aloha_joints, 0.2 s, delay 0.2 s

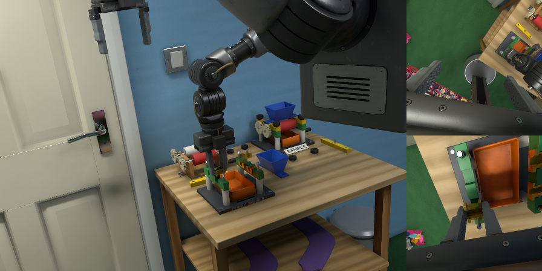R joints 79 -6 -110 62 -69 -1 1, 533 5 115, 0 0 -100, -35 -94 0, 27. L joints 136 18 -129 88 -71 44 152, 556 227 518, 0 0 -100, 0 -100 0, 110. Torso joints 880. Base. Camera -236 743 611, 70 -63 -34, -70 -71 -12
[2.378, 0.323, -2.259, 1.538, -1.232, 0.766, 2.649, 1.00, 1.385, -0.112, -1.918, 1.091, -1.201, -0.016, 0.019, 0.25, 0.880, 0.000, 0.000, 0.000]

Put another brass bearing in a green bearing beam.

[2.378, 0.322, -2.259, 1.538, -1.232, 0.767, 2.649, 1.00, 1.375, -0.110, -1.925, 1.082, -1.190, -0.021, 0.010, 0.17, 0.880, 0.000, 0.000, 0.000]
